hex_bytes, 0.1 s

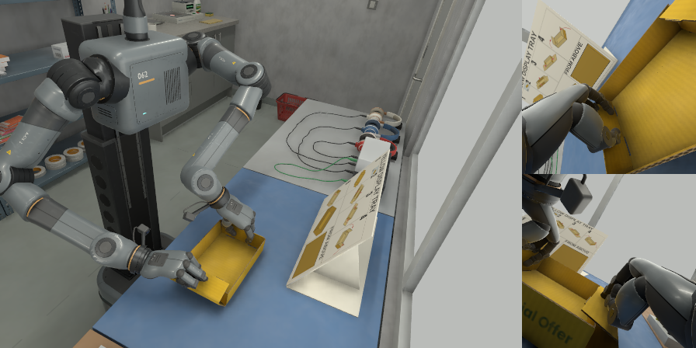R -80 660 495, 68 73 -2, 70 -66 -26, 0, tips 23 44 81, 24 48 124, 6 44 75, -13 40 67. L 8 685 681, 12 95 29, -94 1 34, 16, tips 20 -26 121, 26 -72 125, 6 -44 72, -13 -40 64. Camera 1541, 6 56 82, 100 -10 0

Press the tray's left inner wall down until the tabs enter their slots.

800800800800800800FFF8008008008008008008008008008008008008047FC828800800800E9A7FE83E80F8067C380E8008007F38008007F4
